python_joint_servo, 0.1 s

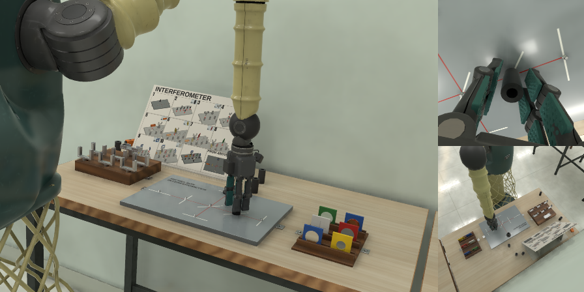R joints 125 21 -18 122 70 -3 -48, 516 -461 40, 0 -1 -100, -75 -67 0, 34. Torso joints 821. Base. Camera -799 -733 590, 93 24 -28, 27 -96 9
arm.servo_j([2.190, 0.359, -0.309, 2.121, 1.217, -0.051, -0.840])
arm.gripper.move(0.034)
torso.move(0.821)
base.move(0.000, 0.000, 0.000)

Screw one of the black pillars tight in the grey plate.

arm.servo_j([2.192, 0.366, -0.303, 2.118, 0.966, -0.045, -1.063])
